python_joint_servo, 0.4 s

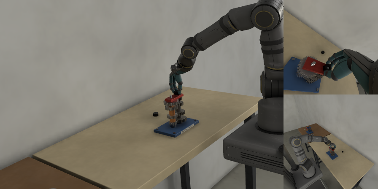R joints 64 -18 74 125 -7 29 43, 448 62 153, 0 1 -100, 92 -38 -1, 16, tips 12 24 104, 21 53 105, 5 54 105. Torso joints 541. Base. Camera -443 1202 624, 66 -69 -31, -74 -66 -11
arm.servo_j([1.110, -0.306, 1.289, 2.188, -0.131, 0.508, 0.744])
arm.gripper.move(0.016)
arm.move_thumb(0.012, 0.024, 0.104)
arm.move_index(0.021, 0.053, 0.105)
arm.move_middle(0.005, 0.054, 0.105)
torso.move(0.541)
base.move(0.000, 0.000, 0.000)

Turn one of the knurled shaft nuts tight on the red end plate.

arm.servo_j([1.679, -0.787, 1.721, 1.766, 0.143, 1.210, 1.511])
arm.gripper.move(0.002)
arm.move_thumb(0.017, 0.049, 0.094)
arm.move_index(0.018, 0.039, 0.100)
arm.move_middle(0.004, 0.041, 0.100)
